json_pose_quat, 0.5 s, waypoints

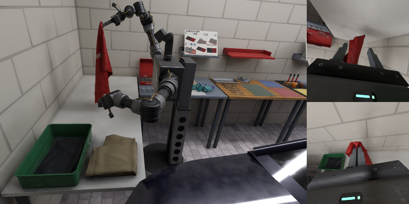R 526 -85 1492, 87 16 -47, 17 -98 0, 2. L 494 237 1017, 16 -83 -53, 98 18 0, 60. Base. Camera 342 1350 1626, -14 -88 -46, -99 12 7
{"right": {"position": [0.526, -0.085, 1.492], "rotation": [0.047, -0.854, -0.074, -0.513], "gripper": 0.002}, "left": {"position": [0.494, 0.237, 1.017], "rotation": [0.374, 0.560, 0.671, -0.310], "gripper": 0.060}, "base": [0.000, 0.000, 0.000]}

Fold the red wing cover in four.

{"right": {"rotation": [0.047, -0.853, -0.074, -0.514], "gripper": 0.000}}
